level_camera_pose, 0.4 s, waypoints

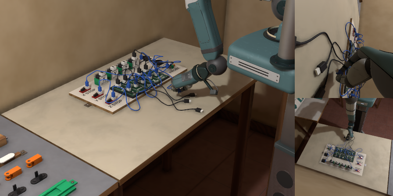R 124 832 1556, -7 74 67, -100 -1 -9, 1, tips 16 35 123, 16 58 125, 7 44 63. Base. Camera 867, 0 49 87, 100 1 0
R531708639493574567400499491001t500500500i500500500m500500500 B500500500

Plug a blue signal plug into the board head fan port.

R530706639493574566400499491000t501509497i502489496m500501500
